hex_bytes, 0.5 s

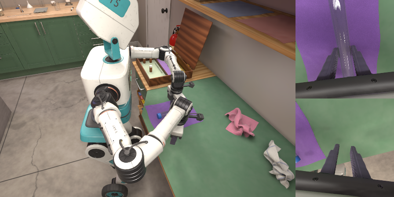R 118 730 533, -5 99 13, -20 12 -97, 30. L 150 773 759, 0 100 1, 34 1 -94, 35. Base. Camera 812, -1 66 75, 100 1 0

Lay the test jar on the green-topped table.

800800800800800800C4D7FE81D8B78067F17EFC03800800800
